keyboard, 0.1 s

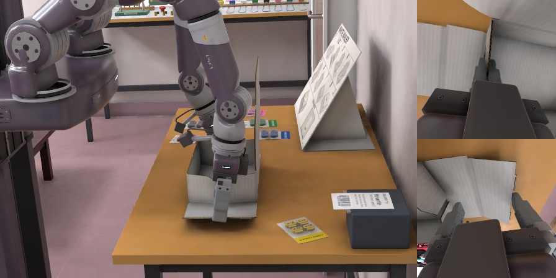R -8 606 1331, -16 98 7, -3 6 -100, 93. L 31 622 1654, 42 91 -5, -10 -1 -99, 7. Base. Camera 652, -2 33 94, 100 5 0

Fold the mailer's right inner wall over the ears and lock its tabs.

R> d4 r6 w6 e1 x18 L> r1 x7
